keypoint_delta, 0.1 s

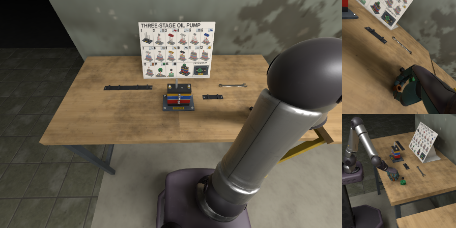R 430 575 366, 0 100 3, -1 -3 100, 13, tips 14 32 124, 23 59 125, 6 61 125, -10 41 58, -21 40 53. Camera 593, 0 82 57, 100 0 0

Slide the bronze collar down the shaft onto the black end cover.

R499483501500499512501499487t500506498i499497499m501497498r499501499l501500500
